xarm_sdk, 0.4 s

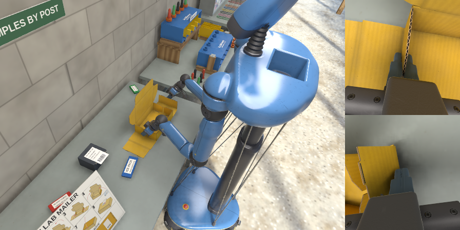R 515 -252 45, 39 43 -81, 2 -89 -46, 0. L 498 91 23, 54 0 -84, 1 -100 1, 7. Base. Camera -37 954 1207, 27 -66 -70, -88 -46 9
right.set_servo_cartesian([514.9, -251.5, 44.8, -150.6, -20.7, -10.0])
right.set_gripper_position(0)
left.set_servo_cartesian([498.1, 90.6, 22.9, 179.1, -32.7, 1.3])
left.set_gripper_position(60)
base.move(0.0, 0.0, 0.0)

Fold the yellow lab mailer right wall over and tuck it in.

right.set_servo_cartesian([513.2, -225.8, 77.0, -151.4, -26.2, -11.9])
right.set_gripper_position(168)
left.set_servo_cartesian([498.1, 90.5, 16.7, 180.1, -32.8, 1.3])
left.set_gripper_position(3)
base.move(0.1, 0.1, 0.0)
